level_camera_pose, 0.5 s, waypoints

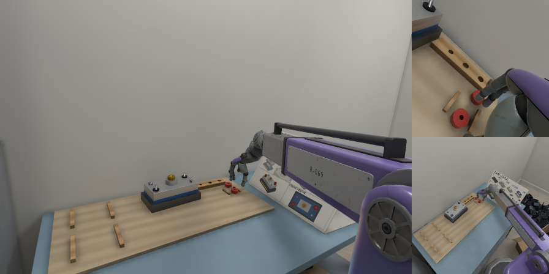R 153 401 922, 0 100 0, -57 0 82, 50, tips 15 15 122, 24 80 123, 6 80 123, -8 32 78, -18 32 70. Base. Camera 473, 1 23 97, 100 -4 0
R538600480500600500443500582050t500500500i500500500m500500500r500500500l500500500 B500500500

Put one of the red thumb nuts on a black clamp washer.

R537603480500600500444500583043t500504500i500495500m500496500r500500499l500501500
